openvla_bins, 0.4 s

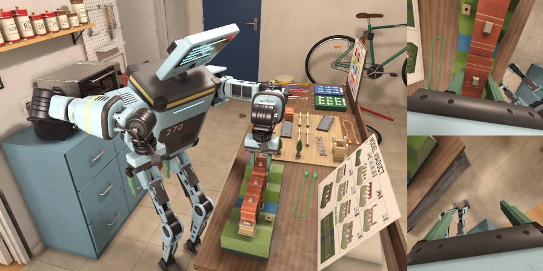R -165 148 938, 5 87 48, -74 36 -57, 110. L 206 114 1076, 5 87 48, -94 -12 31, 44. Base. Camera 788, -5 -88 -48

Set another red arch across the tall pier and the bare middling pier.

128 128 128 128 128 128 255 129 135 132 128 128 128 78 128 128 128
